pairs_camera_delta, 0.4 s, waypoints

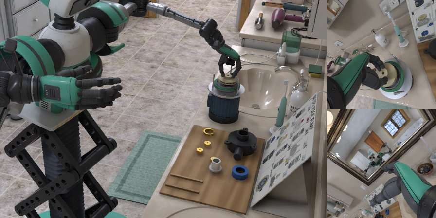R -145 -76 1077, 74 -29 61, 67 34 -65, 96, tips 15 -12 123, 21 106 124, 4 106 125, -13 107 122, -28 104 102. L 271 -146 1963, -6 85 52, -99 0 -12, 26, tips 16 -27 124, 24 -67 125, 6 -67 125, -10 -40 60, -21 -40 55. Base. Camera 1077, 4 -86 -51

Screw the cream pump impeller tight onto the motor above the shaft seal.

R: position x=+0 y=+1 z=+0 | L: position x=-1 y=+1 z=+0 rotation rx=-2.6 ry=+34.8 rz=+20.9 grip=-15 thumb thumb_x=+1 thumb_y=-15 thumb_z=-4 index index_x=-1 index_y=+9 index_z=-2 middle middle_x=+0 middle_y=+9 middle_z=-3 ring ring_x=+0 ring_y=-1 ring_z=-4 little little_x=+0 little_y=-1 little_z=-3 | base forward=+0 left=+0 turn_left=+0.0
